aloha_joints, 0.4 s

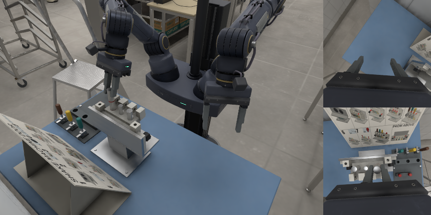R joints -11 43 42 66 -56 83 50, 564 -7 257, 35 0 -94, 0 -100 0, 21. L joints -12 10 -18 83 -26 68 28, 496 367 266, 29 17 -94, 50 -86 0, 80. Torso joints 500. Base. Camera 942 491 710, -60 -45 -66, -60 80 0
[-0.210, 0.177, -0.312, 1.448, -0.455, 1.183, 0.486, 0.73, -0.195, 0.744, 0.736, 1.155, -0.977, 1.449, 0.875, 0.19, 0.500, 0.000, 0.000, 0.000]

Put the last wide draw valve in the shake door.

[-0.210, 0.177, -0.312, 1.449, -0.456, 1.183, 0.486, 0.73, -0.161, 0.753, 0.714, 1.256, -0.990, 1.353, 0.924, 0.00, 0.500, 0.000, 0.000, 0.000]
